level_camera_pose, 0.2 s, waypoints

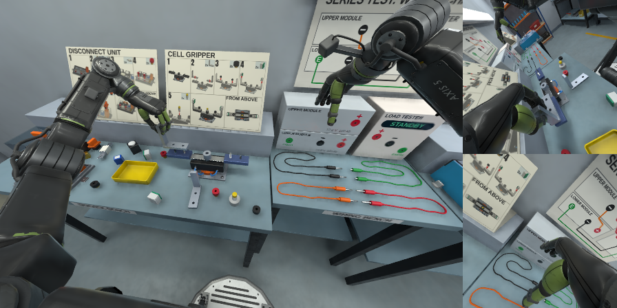R 275 225 414, 0 100 0, 14 0 99, 96, tips 15 -12 123, 21 106 124, 4 106 125, -13 107 122, -28 104 102. L -262 335 470, 7 100 -3, -99 7 12, 6, tips 15 -37 124, 24 -58 125, 6 -58 125, -10 -43 56, -22 -42 51. Base. Camera 527, 0 70 72, 100 0 0
R569556353500600500514500599096t500500500i500500500m500500500r500500500l500500500 L435584367507600497401507512006t500500500i500500500m500500500r500500500l500500500 B500500500

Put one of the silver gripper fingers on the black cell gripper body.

R569556354 L434586367507600497401507512000t504476490i497516493m499512493 B500499500
